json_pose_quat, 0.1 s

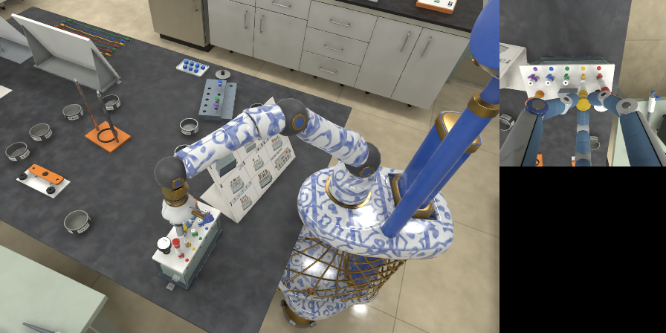R 581 260 1069, 1 0 -100, 78 63 1, 14, tips 0 -15 146, 14 8 146, -12 8 146. Base. Camera 385 707 1924, 2 -63 -78, -100 -8 4
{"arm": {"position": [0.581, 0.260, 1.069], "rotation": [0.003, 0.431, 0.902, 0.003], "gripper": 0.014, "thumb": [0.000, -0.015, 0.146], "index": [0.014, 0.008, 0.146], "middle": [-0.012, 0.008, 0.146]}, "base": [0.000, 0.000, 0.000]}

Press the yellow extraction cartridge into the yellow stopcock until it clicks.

{"arm": {"position": [0.581, 0.260, 1.062], "rotation": [0.003, 0.427, 0.904, 0.006], "gripper": 0.000, "thumb": [0.001, 0.000, 0.138], "index": [-0.008, -0.003, 0.132], "middle": [0.007, -0.002, 0.133]}}
